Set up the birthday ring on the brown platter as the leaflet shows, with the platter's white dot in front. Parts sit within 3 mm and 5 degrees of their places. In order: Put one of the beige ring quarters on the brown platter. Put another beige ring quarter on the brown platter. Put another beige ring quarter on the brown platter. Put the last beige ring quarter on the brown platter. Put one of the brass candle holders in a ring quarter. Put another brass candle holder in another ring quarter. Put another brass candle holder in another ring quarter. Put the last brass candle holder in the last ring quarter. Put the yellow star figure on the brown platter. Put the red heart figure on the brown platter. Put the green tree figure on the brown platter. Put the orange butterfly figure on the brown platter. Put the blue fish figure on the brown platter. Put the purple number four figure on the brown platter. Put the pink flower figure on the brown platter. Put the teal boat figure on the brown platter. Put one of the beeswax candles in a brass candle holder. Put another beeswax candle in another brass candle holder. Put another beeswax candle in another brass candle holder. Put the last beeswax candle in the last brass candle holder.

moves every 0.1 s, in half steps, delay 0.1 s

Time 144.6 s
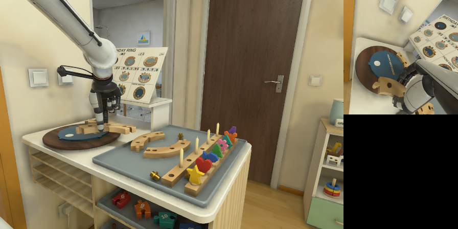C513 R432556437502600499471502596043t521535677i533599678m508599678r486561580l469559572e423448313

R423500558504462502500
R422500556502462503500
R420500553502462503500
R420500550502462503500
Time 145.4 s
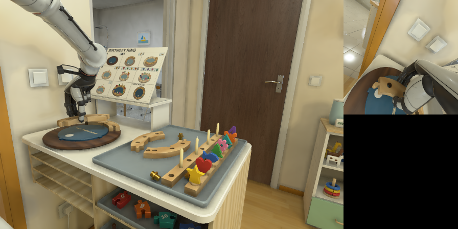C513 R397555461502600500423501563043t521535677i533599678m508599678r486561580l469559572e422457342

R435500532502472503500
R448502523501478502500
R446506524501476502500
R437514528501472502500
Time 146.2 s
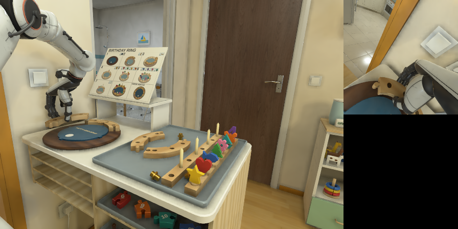C513 R374562473501600500406501533043t521535677i533599678m509599678r486561580l469559572e415473364

hold
R500498497503500500500
hold
hold
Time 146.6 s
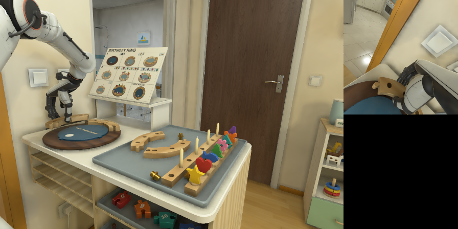C513 R374562473501600502406500533043t521535677i533599678m509599678r486561580l469559572e415473364

R502502496
R502506496500502500500
R500510497
R500510497
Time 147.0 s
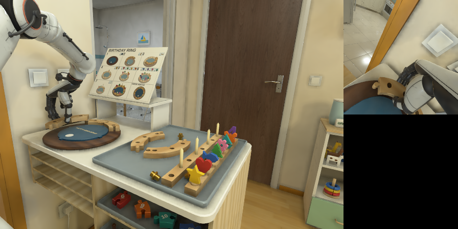C513 R374563473501600501406500534043t521535677i533599678m509599678r486561580l469559572e415473364

R502510496
R502510496
R500510497
R500510497
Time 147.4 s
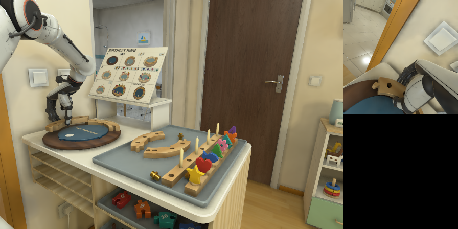C513 R374565473501600501406500534043t521535677i533599678m509599678r486561580l469559572e415473364

R500510497
R500510497
R500510497
R502510496
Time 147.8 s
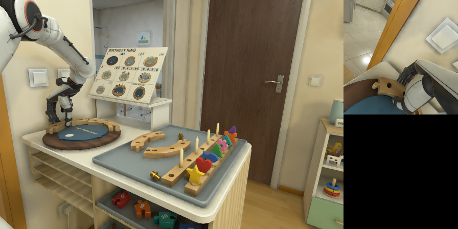C513 R374567473501600501406500534043t521535677i533599678m509599678r486561580l469559572e415474365

hold
Rt502536489m500482494
hold
hold
R500500497
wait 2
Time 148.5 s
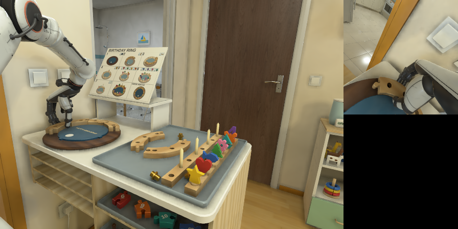C513 R374568473501600501406500534043t521535677i533599678m509599678r486561580l469559572e415474365

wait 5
R500500497500500500500t501531491i499483496m499484495
Rt500513497i500493499m500493498
Rt500499500i500501500m500501500
Rt500499500
Rt500499500i499502500m500502500r501500500l499500500
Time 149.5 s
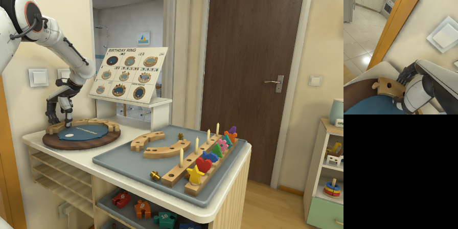C513 R374568473501600501406500534045t521534677i534599678m509600678r486561580l469559572e415474365

Rt500499500i499502500m500502500
Rt500496500i500504500m500504500r500500501l500500501
Rt500493500i500505500m500505500r499498506l501499502
Ri500503500m500502500r499498505l502497507
